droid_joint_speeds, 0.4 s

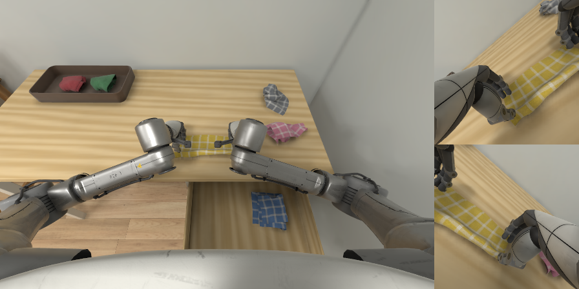R joints 29 29 -60 122 6 -94 69, 524 -64 866, 0 0 -100, 100 7 0, 33, tips 15 26 134, 25 76 136, 7 75 135, -11 76 131. L joints 25 40 -55 128 9 -87 66, 524 144 869, 0 0 -100, -100 8 0, 33, tips 14 -26 134, 25 -75 136, 7 -75 135, -12 -75 131. Torso joints 772. Base. Head 0 56. Camera 126 1 1459, 56 0 -83, 0 -100 0

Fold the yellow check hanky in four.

[0.04, 0.04, -0.02, 0.10, -0.09, -0.03, 0.04, 0.68, 0.000, 0.000, 0.000, 0.000, 0.000, 0.000, 0.000, 0.000, 0.000, 0.000, 0.000, 0.000, 0.02, 0.04, 0.02, 0.10, -0.09, -0.01, 0.03, 0.68, 0.000, 0.000, 0.000, 0.000, 0.000, 0.000, 0.000, 0.000, 0.000, 0.000, 0.000, 0.000, -0.002, 0.000, 0.000, 0.000, 0.00, 0.00]
